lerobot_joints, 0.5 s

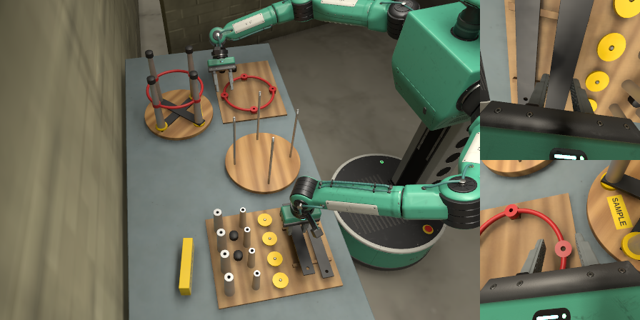R joints 72 53 -84 53 -48 76 -94, 699 -430 57, 8 70 -71, 99 -12 -1, 49. L joints 100 38 -120 83 102 -67 -57, 670 275 64, 0 -1 -100, 99 -12 0, 36. Torso joints 557. Base. Camera 1021 787 1172, -19 -59 -79, -95 30 0
{"right_j1.pos": 72.3, "right_j2.pos": 52.7, "right_j3.pos": -83.9, "right_j4.pos": 53.0, "right_j5.pos": -47.5, "right_j6.pos": 76.1, "right_j7.pos": -94.2, "right_grip.pos": 45, "left_j1.pos": 100.1, "left_j2.pos": 38.2, "left_j3.pos": -120.5, "left_j4.pos": 83.2, "left_j5.pos": 101.6, "left_j6.pos": -66.8, "left_j7.pos": -56.5, "left_grip.pos": 32, "t1.pos": 556.9, "forward.pos": 0.0, "left.pos": 0.0, "turn_left.pos": 0.0}

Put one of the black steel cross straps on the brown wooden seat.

{"right_j1.pos": 72.3, "right_j2.pos": 52.7, "right_j3.pos": -83.9, "right_j4.pos": 53.0, "right_j5.pos": -47.5, "right_j6.pos": 76.1, "right_j7.pos": -94.2, "right_grip.pos": 45, "left_j1.pos": 109.3, "left_j2.pos": 36.3, "left_j3.pos": -116.3, "left_j4.pos": 85.1, "left_j5.pos": 106.8, "left_j6.pos": -77.1, "left_j7.pos": -53.7, "left_grip.pos": 23, "t1.pos": 557.0, "forward.pos": 0.0, "left.pos": 0.0, "turn_left.pos": 0.0}
